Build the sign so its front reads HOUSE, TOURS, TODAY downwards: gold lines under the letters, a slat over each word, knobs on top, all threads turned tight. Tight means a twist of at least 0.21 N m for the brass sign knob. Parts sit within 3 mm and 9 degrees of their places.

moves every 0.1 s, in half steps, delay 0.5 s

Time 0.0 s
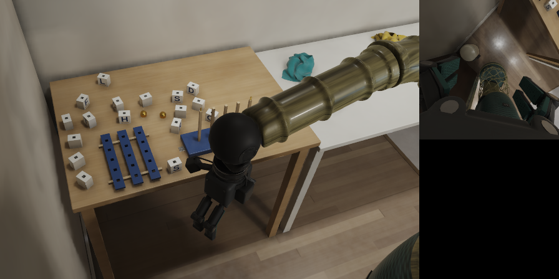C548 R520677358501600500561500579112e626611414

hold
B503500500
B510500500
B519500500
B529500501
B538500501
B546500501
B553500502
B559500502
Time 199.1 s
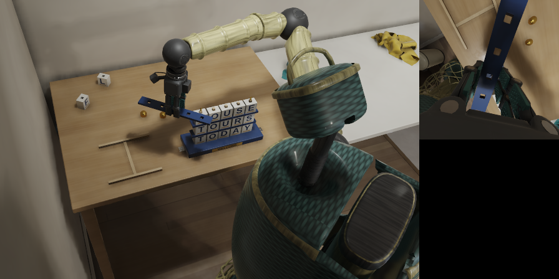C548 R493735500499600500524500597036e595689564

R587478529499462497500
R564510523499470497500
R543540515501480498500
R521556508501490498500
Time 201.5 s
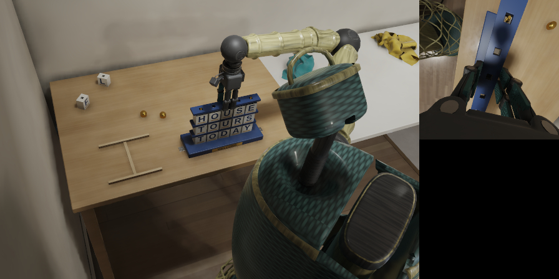C548 R533743514500600500464500593036e641706561

R499504497500500500518
R498504499
hold
hold
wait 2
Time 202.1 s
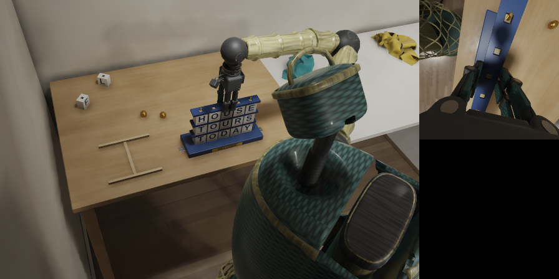C548 R533744514500600500464500593036e642707561

hold
hold
hold
hold
R501486498
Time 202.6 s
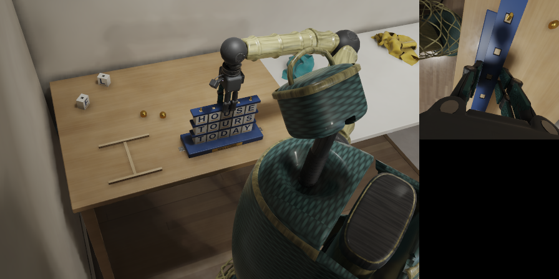C548 R533744514500600500464500593052e642707561

R498468499
R493450500500496500500
R482444505500492500500
R461464514500482500500
R440492524500470500500e440492512
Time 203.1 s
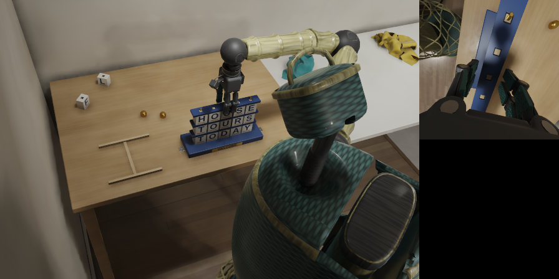C548 R533744514500600500464500593054e642707561

R416514534501458498500e429500519
R401528538500452500500e418500516
R395532539502450501500e415502514
R395532542502448501500e414504511
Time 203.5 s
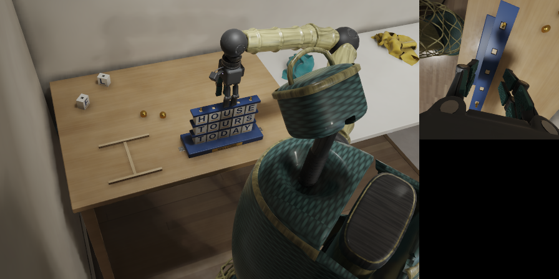C548 R529733516500600500457500590054e637702562

R395532542502448501500e414506508
R394534541502448501500e413508506
R395536539502448504500e416514502
R401540538502450504500e420520500
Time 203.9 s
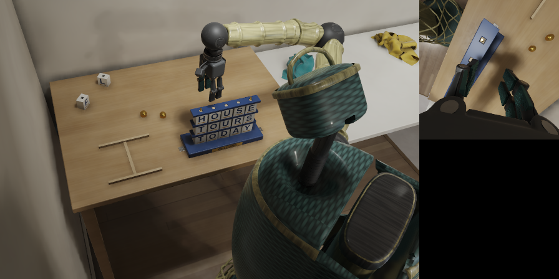C548 R511737523501600499432501574054e619702566

R420556532502460501500
R444576522502472501500
R470590511502486504500e482536502
R491590506502496504500e498540503
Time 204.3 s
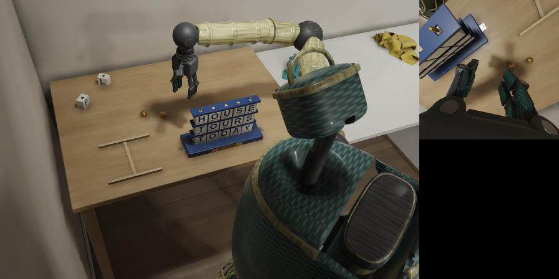C548 R488745532501600499409501542054e599704567

R502580501e505536503
R501560498e503528502
R499538497
R501524498
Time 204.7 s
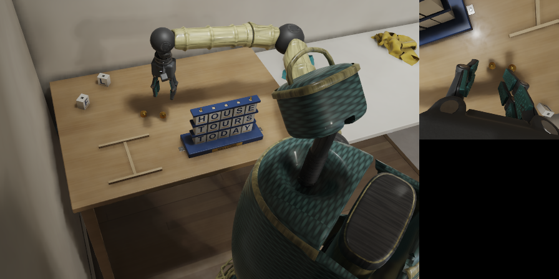C548 R472758538501600499401501516054e589710567

R500510500
hold
hold
hold
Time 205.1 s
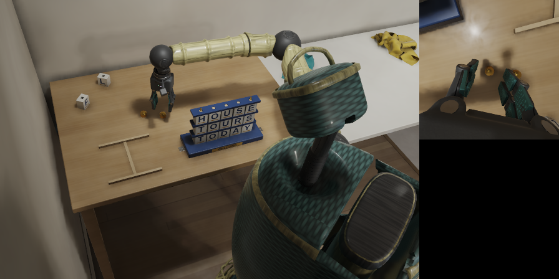C548 R472774538500600500401500515054e589716567

R499504509
R496510517
R497522515
R497532508
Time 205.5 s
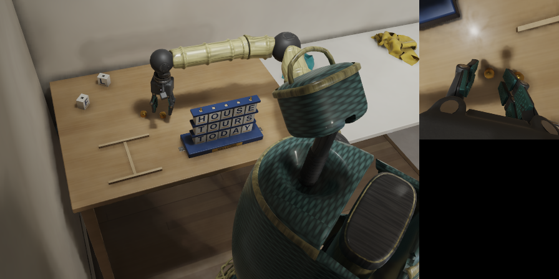C548 R472776539500600500401500516054e589716567

R498538503
R500536500e496518499
R500528500e500516500
R500518500
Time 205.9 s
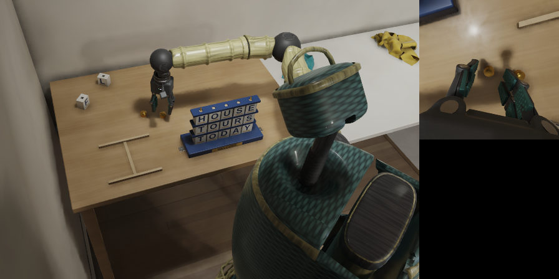C548 R471779541500600500401500516054e589717568

hold
R499500497
R499500497500500500460
hold
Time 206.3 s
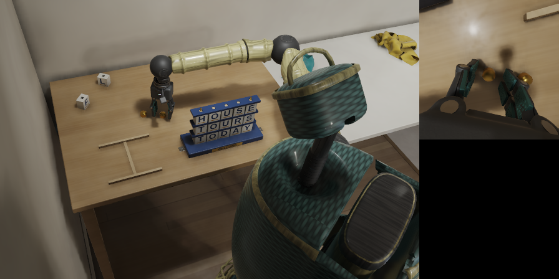C548 R471787542500600500401500516054e589720568

hold
hold
hold
hold
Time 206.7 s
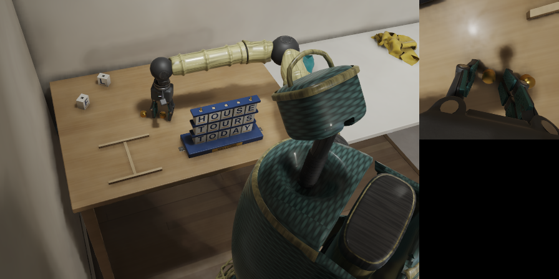C548 R471788542500600500401500516044e589720568

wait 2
R500482500
R500462500
R501432498e503476499
R503406495501498498500e501468498
R513390485500488500500e507458497
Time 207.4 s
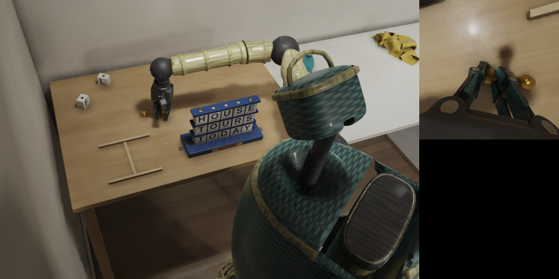C548 R471788542500600500401500516024e589720568

R529388469500474500500e517456497
R549404454500458500500e533462498
R565420438499446497500e542470500
R571434433499440497500e542480500
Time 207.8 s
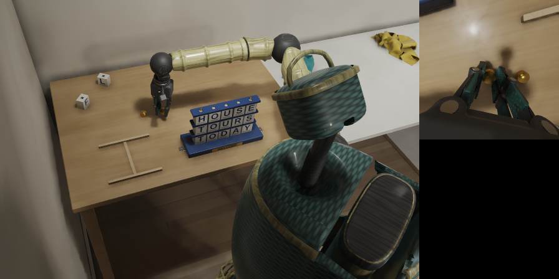C548 R472774542500600500401500515024e589715567

R571436430498438499500e540482499
R572436428498438499500e538480497
R572436431499440497500e536482498
R567440435499442497500e527482497
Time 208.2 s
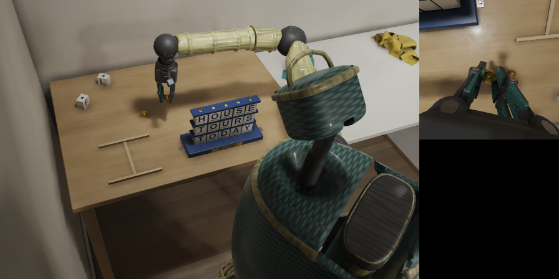C548 R480755534499600500400499491024e596707567

R562444438499446497500e524482497
R554454447498454499500e519486496
R544468458498462499500
R531494470499472497500
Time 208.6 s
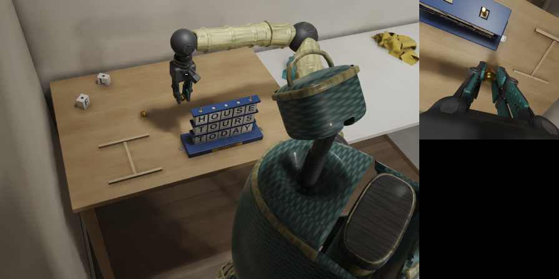C548 R497739517499600501418499443024e605703567

R518518481499484497500
R507526490498492499500
R502520497
R499510497
